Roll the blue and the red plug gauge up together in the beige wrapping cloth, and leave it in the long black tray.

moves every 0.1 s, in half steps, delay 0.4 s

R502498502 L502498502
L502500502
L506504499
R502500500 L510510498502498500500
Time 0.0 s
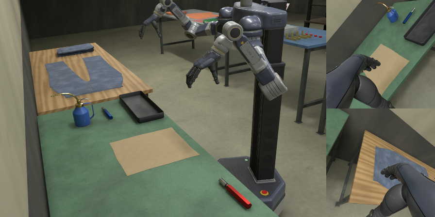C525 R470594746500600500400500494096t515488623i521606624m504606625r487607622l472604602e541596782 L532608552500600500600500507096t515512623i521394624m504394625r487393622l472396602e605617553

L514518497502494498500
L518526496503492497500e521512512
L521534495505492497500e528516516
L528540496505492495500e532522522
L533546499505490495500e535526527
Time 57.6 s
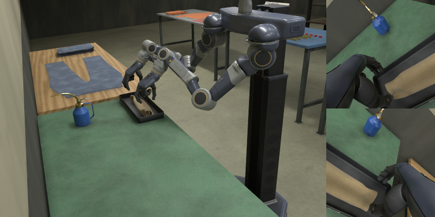C525 R450638658500600500407500463055t515512624i524582626m507582625r490540566l479539559e527630706 L471638608499600500593501538055t515488624i524418625m506418625r490459566l479461559e533629563

R525474509 L523470511e523516558
R527472510 L527470510e554534603
R529470510 L530474507e564528609
R522476507 L523484503e545512572
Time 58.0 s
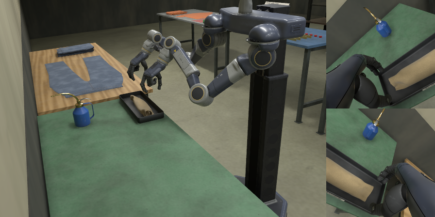C525 R456631660500600500407500463055t515512624i524582626m507582625r490540566l479539559e527628709 L476631610499600500593500538055t515488624i524418625m506418625r490460566l478461559e532627567

hold
L503500497
L502500498
hold
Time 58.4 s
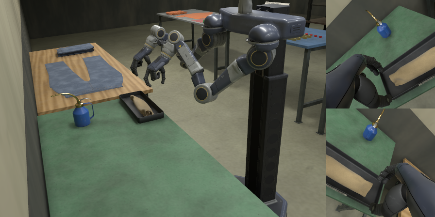C525 R461626663500600500407500463055t515512624i524582626m507582625r490540566l479539559e528626711 L481625613500600501593500537055t515488624i524418625m506418625r490460566l478461559e543632586

hold
hold
hold
hold
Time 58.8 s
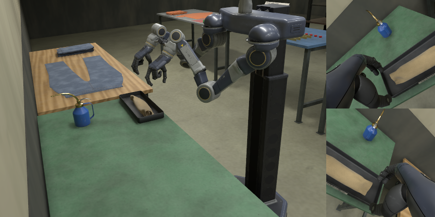C525 R461625662500600500407500463055t515512624i524582626m507582625r490540566l479539559e528625711 L481625612500600500593500538055t515488624i524418625m506418625r490460566l478461559e543632586

hold
hold
hold
hold
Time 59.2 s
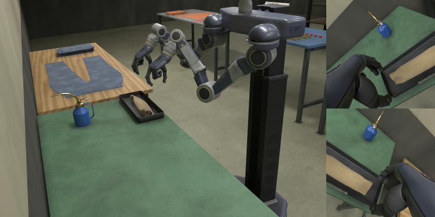C525 R461625663500600500407500463055t515512624i524582626m507582625r490540566l479539559e528625711 L482625613500600500593500538055t515488624i524418625m506418625r490460566l478461559e543632586

hold
hold
hold
hold
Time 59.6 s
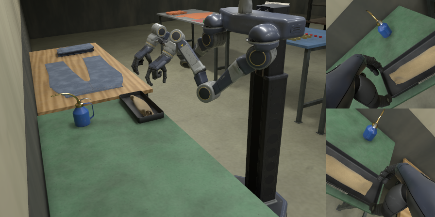C525 R461625663500600500407500463055t515512624i524582626m507582625r490540566l479539559e528625711 L482625613500600500593500538055t515488624i524418625m506418625r490460566l478461559e543632586

hold
hold
hold
hold
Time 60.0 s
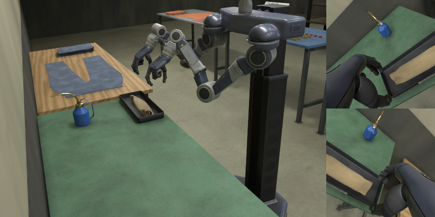C525 R461625663500600500407500463055t515512624i524582626m507582625r490540566l479539559e528625711 L482625613500600500593500538055t515488624i524418625m506418625r490460566l478461559e543632586

done
